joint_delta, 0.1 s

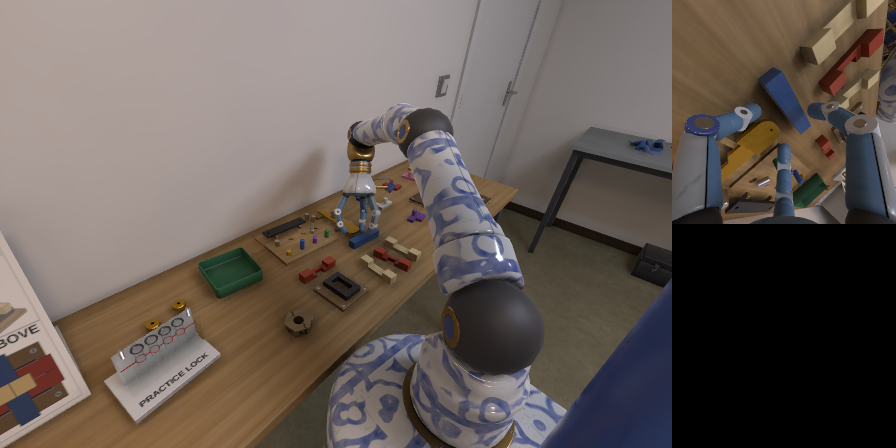R joints 35 61 14 54 -6 94 -145, 509 -221 32, -38 30 -88, -44 78 45, 61, tips 0 -38 146, 34 19 147, -33 19 146. Torso joints 516. Base. Camera -22 335 529, 63 -56 -54, -64 -77 5

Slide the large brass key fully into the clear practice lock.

R499507501492501502500487t500507500i492495500m507496500 B500500500
